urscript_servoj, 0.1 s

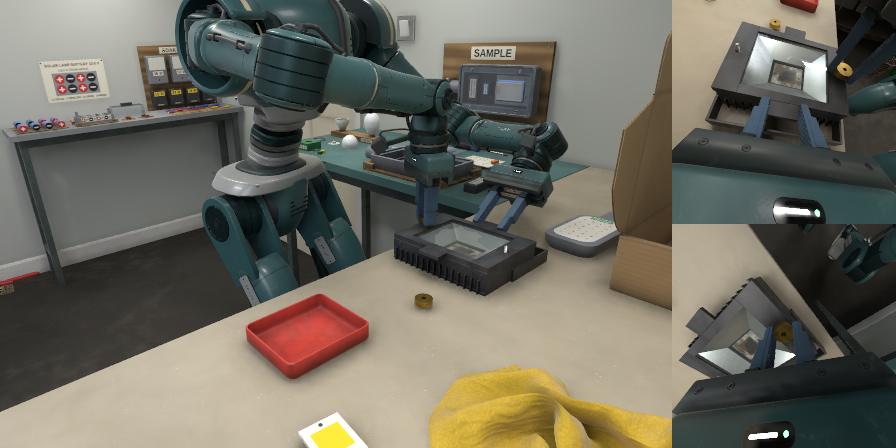R joints 84 27 -102 111 -101 78 -143, 375 -60 66, 1 0 -100, -75 66 -1, 24. L joints 42 20 -45 75 -87 76 -74, 475 2 51, -19 -80 -57, -97 23 0, 39. Torso joints 396. Base. Camera 727 -794 375, -56 74 -37, 80 59 -3
servoj([1.4743, 0.4671, -1.7837, 1.9417, -1.7559, 1.3655, -2.4932]) # right
rq_move(199) # right
servoj([0.7266, 0.3533, -0.7905, 1.3057, -1.5167, 1.3345, -1.2870]) # left
rq_move(164) # left
set_torso([0.396])
set_base([0.000, 0.000, 0.0000])

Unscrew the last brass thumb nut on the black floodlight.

servoj([1.4771, 0.4645, -1.7903, 1.9444, -1.7587, 1.3680, -2.5919]) # right
rq_move(130) # right
servoj([0.7262, 0.3535, -0.7899, 1.3061, -1.5159, 1.3347, -1.2871]) # left
rq_move(255) # left
set_base([0.000, 0.000, -0.0001])
